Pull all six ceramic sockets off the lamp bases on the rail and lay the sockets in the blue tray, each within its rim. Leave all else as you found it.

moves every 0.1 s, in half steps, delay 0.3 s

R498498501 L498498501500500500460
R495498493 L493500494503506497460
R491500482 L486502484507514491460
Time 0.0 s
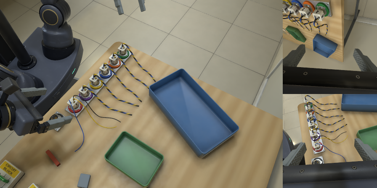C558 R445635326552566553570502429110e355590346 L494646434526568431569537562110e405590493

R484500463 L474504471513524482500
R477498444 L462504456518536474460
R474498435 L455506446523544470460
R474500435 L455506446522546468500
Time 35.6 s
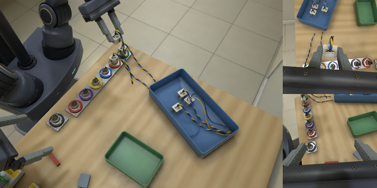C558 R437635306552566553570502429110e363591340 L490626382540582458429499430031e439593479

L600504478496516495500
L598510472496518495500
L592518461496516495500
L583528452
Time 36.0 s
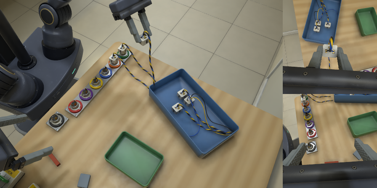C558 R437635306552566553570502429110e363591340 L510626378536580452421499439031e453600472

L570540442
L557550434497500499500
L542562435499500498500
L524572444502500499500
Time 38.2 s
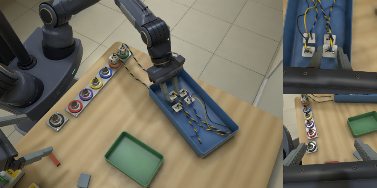C558 R437635306552566553570502429110e363591340 L529673354530584455416500446031e474623449

L499510503
L499502503
hold
hold
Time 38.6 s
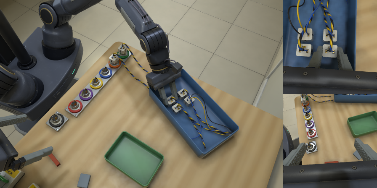C558 R437635306552566553570502429110e363591340 L529679354530584455416500446031e475624450

L499498503500500500515
hold
hold
hold
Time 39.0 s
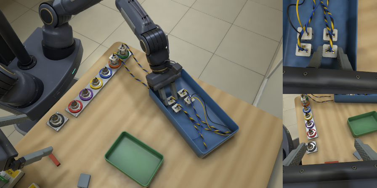C558 R437635306552566553570502429110e363591340 L529679354530584455416500446031e475624450

hold
hold
L497488503
L496472506
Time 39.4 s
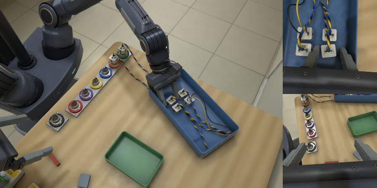C558 R437635306552566553570502429110e363591340 L529679354530584455416500446046e475624450

L492448512e493488511
L488426519
L480418527
L468422533
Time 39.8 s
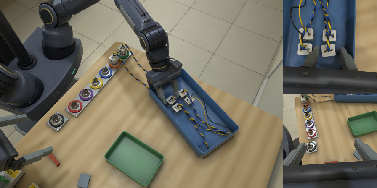C558 R437635306552566553570502429110e363591340 L528672356530584455416500446046e474622451

L452440543501494502500
L437460555501484502500
L427480561503480501500
L419490564503480503500
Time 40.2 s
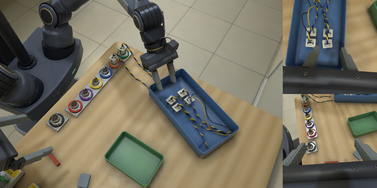C558 R437635306552566554570502429110e363591340 L522658362530584455417500444046e468613458

L416494566501482504500e441456558
L419496564501482504500
L419496564503482503500
L417496565503482503500
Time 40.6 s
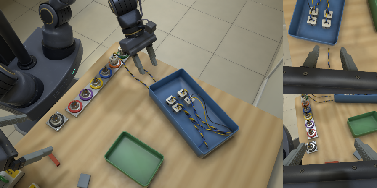C558 R436635306552566554570502429110e363591340 L505655376535585461426500432046e454601471

L417496565503482503500
L416498566503480503500
L425506558503482503500
L439522548501486504500
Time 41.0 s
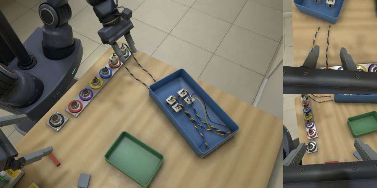C558 R436635306552566554570502429110e363591340 L485654392540586469438500421046e437593482

L461540532501490504500
L486556514
L499562503
L505552496
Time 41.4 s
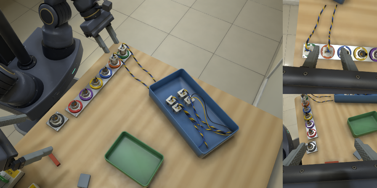C558 R436635306552566553570502429110e364591340 L474661400541587474446500416046e425591488

L505540496
L506530498
L502520499
L500508500
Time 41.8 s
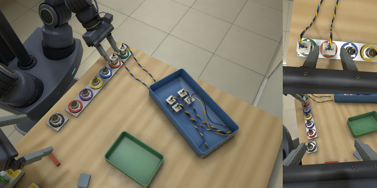C558 R437635306552566553570502429110e363591340 L475671399541588474446500416046e430592485

hold
hold
L499498503500500500460
L499500503500500500460
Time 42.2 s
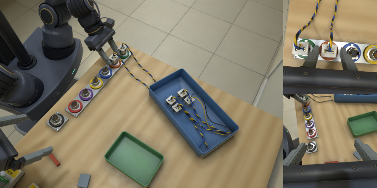C558 R436635306552566553570502429110e363591340 L475674399541588474446500416046e432592484

L498500501500500500460
L498498501500500500460
hold
L497498499
L497494499
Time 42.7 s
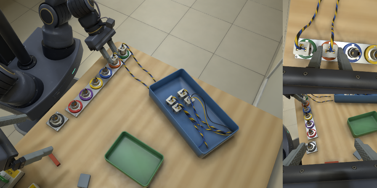C558 R437635306552566553570502429110e364591340 L475674400541588474446500416031e432592484

L497484499
L497476499
L497466499
L499454498496502495500
L501446497
L505430496494504496500
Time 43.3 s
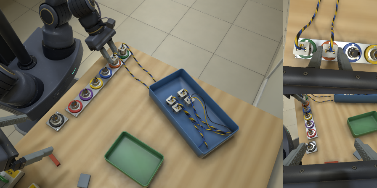C558 R437635305552567553570502429110e363592340 L476673400539589475446500416032e432592484

L508424499497506499500
L513416500500508500500
L514404497499510498500
L519400493499510498500
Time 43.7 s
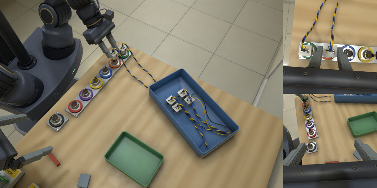C558 R436635306552566553570502429110e363591340 L476661399541587472444499417031e427591487

L528400490499512498500
L545412483499514498500e541508485
L562432477497516497500e560514478
L579452471497520497500
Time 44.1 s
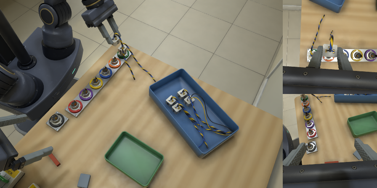C558 R437635306552566553570502429110e364591340 L481640397539587469438499422031e427591487

L592472466496522495500
L592492461496520495500
L592502460496520495500
L590510454497518497500
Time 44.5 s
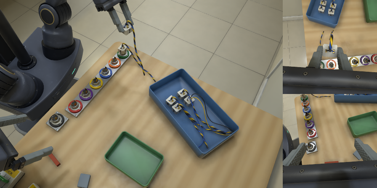C558 R437635306552566553570502429110e363591340 L496626391535585462427499431031e442595480

L583518448497514497500
L575528438497510497500
L567534433497504497500
L560540431
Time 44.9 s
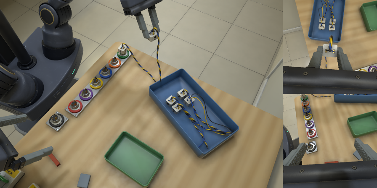C558 R437635306552566553570502429110e363591340 L516628381531584455418499442031e458604468

L552544427499500496500
L545558436499500498500
L536572459503498501500
L523580494505498502500
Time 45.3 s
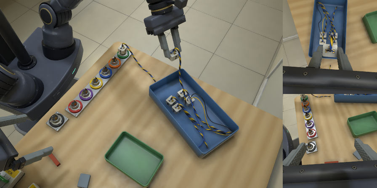C558 R437635306552567553570502429110e363591340 L530636366530583453416500445031e467614449

L508582521508500505500e520520525
L498570535508500505500e520512537
L495552532506500504500
L495526521503500503500
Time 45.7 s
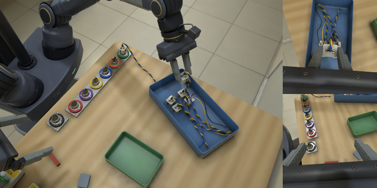C558 R437635305552566553570502429110e363591340 L537652360529585456417500445031e472621445

L497512510
hold
hold
hold
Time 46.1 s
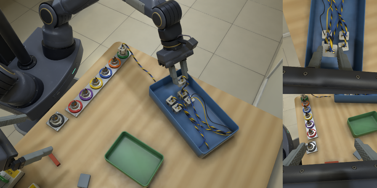C558 R436635306552566553570502429110e363591340 L537662365527587460416500445031e474622450

L497512510
L497528516
L498544524497502499500
L496552525
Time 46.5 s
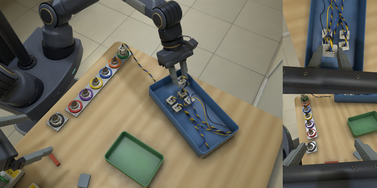C558 R436635305552566553570502429110e363591340 L537664365527588460416500445031e474622451

L496550518497502499500
L498540507
L499528503
L498520501
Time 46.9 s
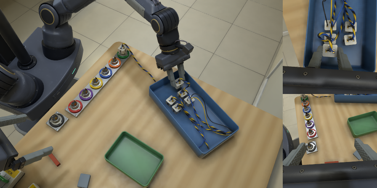C558 R437635306552566553570502429110e363591340 L536674370527587458416500446031e475622458

hold
L498502501
hold
hold
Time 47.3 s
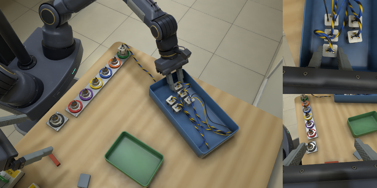C558 R437635306552566553570502429110e363591340 L536679370527587458416500446031e476623459

L499498503500500500516
hold
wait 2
L498494501
L495478504
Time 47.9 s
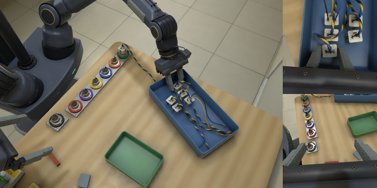C558 R437635306552566553570502429110e363591340 L536679370527587458416500446047e476623459

L493456509
L489430517
L483414523
L468416533500496500500e473464529
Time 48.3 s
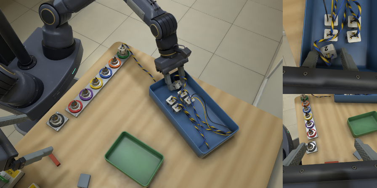C558 R437635306552566553570502429110e363591340 L536675371527587458416500446047e475621459

L452432543500492500500
L435456554500486500500
L419478562501480502500
L412490567501478502500
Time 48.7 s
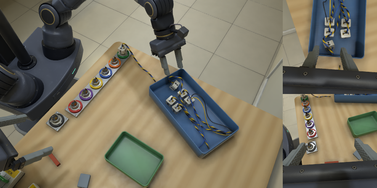C558 R437635306552566554570502429110e363591340 L529658377528587459417500444047e468613466

L412496567501478502500
L412498567501480502500
L411496569501480502500
L410494568501480502500
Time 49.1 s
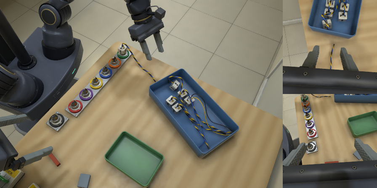C558 R436635306552566554570502429110e363591340 L511655391534587464427500431047e451600480

L410498568503480501500
L420508560503480501500
L431522551501482502500
L460544530501490502500
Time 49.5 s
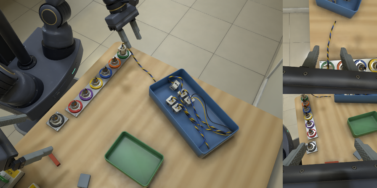C558 R436635306552566553570502429110e363591340 L491654406539587470439500421047e427592489

L485562512501496502500
L501562502
L506552498
L507540495
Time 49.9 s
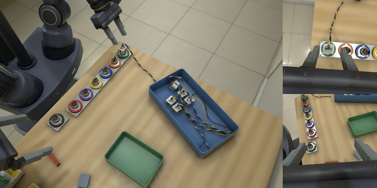C558 R436635306552566553570502429110e364591340 L482663413541587474446500416047e418590492

L505530496
L502516499
hold
hold
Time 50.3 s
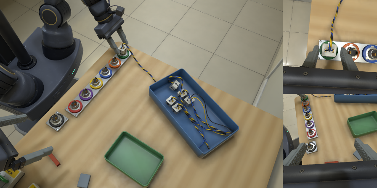C558 R437635306552566553570502429110e363591340 L483673412540588474446500416047e424591490

L498498501500500500460
L498498501500500500460
L498498501499500498460
L499498503499500498461
hold
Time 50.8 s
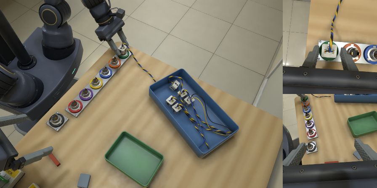C558 R437635306552566553570502429110e363591340 L484674412541588474446500416033e425591490

hold
L497496499
L497488499
L497480499
L497470499
L497458499
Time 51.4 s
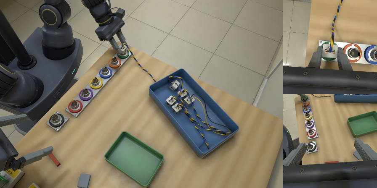C558 R437635306552567553570502429110e363591340 L484674412541588474446500416031e424591490

L500444496497502497500
L505432492497504497500
L511418489497506497500
L519410487497508499500
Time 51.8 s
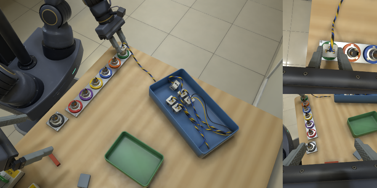C558 R437635306552566553570502429110e363591340 L484669412540588474446500416031e423591490

L522396483499510498500
L523396481499512498500
L531402476497512499500
L543408467497514497500e567514484
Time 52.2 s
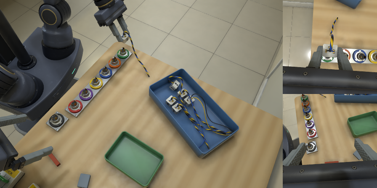C558 R437635306552566553570502429110e364591340 L488649408540587471441500419031e421591491

L559426452496520495500e590520471
L573450443496524495500
L579476432496526495500
L582496429496524495500
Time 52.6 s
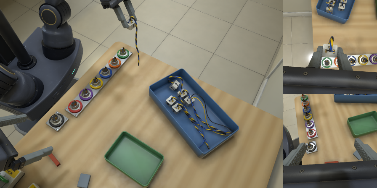C558 R437635306552566553570502429110e363591340 L497629401537586464432499427031e434593487

L579512426496522495500
L576520423496518495500
L571528422496510495500
L566538420497504497500
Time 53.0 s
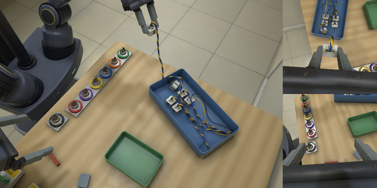C558 R437635306552567553570502429110e363591340 L515627385531584456419500441031e455601473

L559544418
L552548421
L535562434
L517580449503498501500
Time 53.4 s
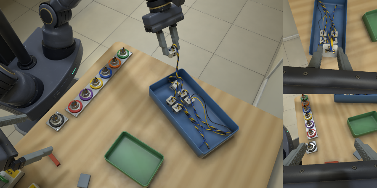C558 R437635306552567553570502429110e363591340 L529636368530583453416499446031e466612454

L492586479508498504500e515524494
L472584504510500505500e514508527
L468566516508500505500e508500533
L474544516504500505500
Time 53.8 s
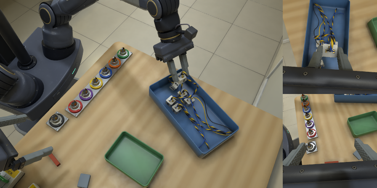C558 R437635305552566553570502429110e363591340 L532654357529586457417500445031e470620444

L485522510
L495504504501500502500
hold
hold
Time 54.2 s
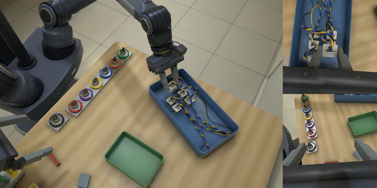C558 R436635306552566553570502429110e363591340 L528663359527587459417500445031e472619450

L491514505
L485530510499502498500
L481544513497502499500
L480554514497500499500
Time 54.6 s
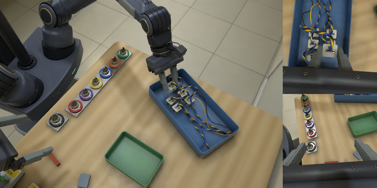C558 R437635305552566553570502429110e363591340 L527664359526588460417500445031e472619450

L486552509
L493540505
L497528503
L499520503
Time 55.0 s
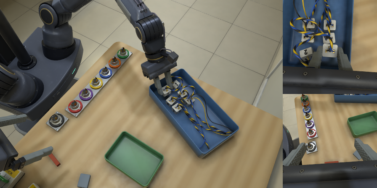C558 R436635306552566553570502429110e363591340 L524675361527587459416500445031e472619455

L501508502
L499502503
hold
hold
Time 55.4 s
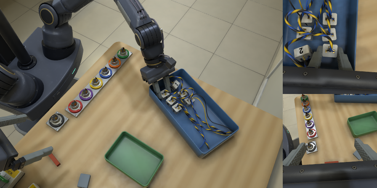C558 R437635306552566553570502429110e363591340 L524680361527587459416500445031e473620455

L498498501500500500515
hold
hold
hold
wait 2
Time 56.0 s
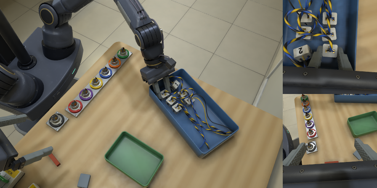C558 R437635306552566553570502429110e363591340 L524680361527587459416500445031e473620455

L499494503
L496478506
L493458511
L490432514
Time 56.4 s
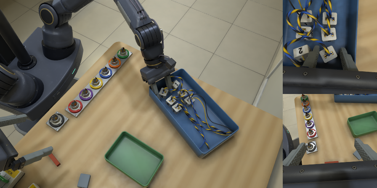C558 R437635306552566553570502429110e363591340 L524680361527587459416500445046e473620455

L484416521
L473412529e475470531
L460420541497500499500
L445438553495500498500
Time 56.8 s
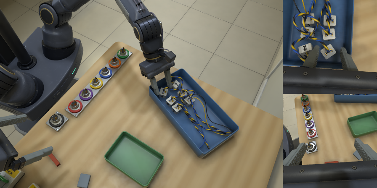C558 R437635306552566553570502429110e363591340 L522669364527587459416500445046e469615458

L431448562495500498500
L426460564495500498500
L422468565495500498500
L422470565495502498500
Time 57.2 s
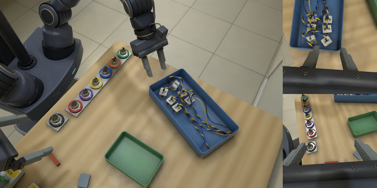C558 R436635306552566554570502429110e363591340 L510652375529585456416500445046e459605471

L425470562495502498500
L442476549
L462486531499500498500
L480494516
